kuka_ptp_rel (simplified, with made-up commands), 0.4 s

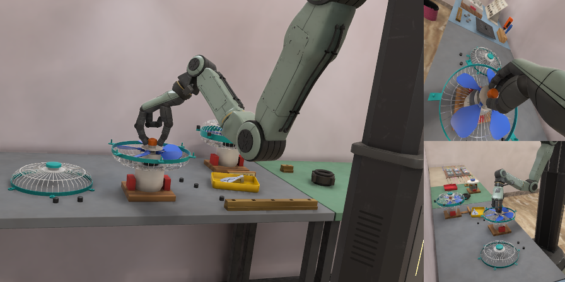R joints 16 18 104 25 -93 -38, 632 -56 176, 0 0 -100, 87 49 0, 25, tips 19 32 148, 31 76 150, 8 78 150, -13 48 79. Torso joints 721. Base. Camera -369 885 466, 62 -76 -20, -75 -65 12

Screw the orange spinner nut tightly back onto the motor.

PTP_REL {A1 -0.16, A2 -0.29, A3 0.45, A4 -0.54, A5 0.31, A6 0.96}
GRIP(16.6)
SET_thumb({thumb_x 0.1, thumb_y 5.6, thumb_z -0.8})
SET_index({index_x -0.5, index_y -3.7, index_z -0.5})
SET_middle({middle_x 0.0, middle_y -2.1, middle_z -0.7})
